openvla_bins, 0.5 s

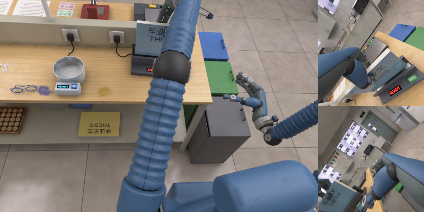R 399 -103 1235, -82 -52 25, 57 -65 51, 154, tips 26 -17 196, 37 167 199, 7 168 200, -22 168 194. L 41 -382 1189, -42 56 72, -4 78 -63, 15, tips 26 -56 198, 37 -96 199, 7 -96 199, -22 -93 193. Camera 1633, 10 -53 -84

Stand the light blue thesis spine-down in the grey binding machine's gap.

128 128 128 128 128 128 255 128 128 128 128 128 128 128 128 128 128 128 128 124 147 158 127 128 128 0 128 128 128 128 128 128 128 128 128 128 128 128
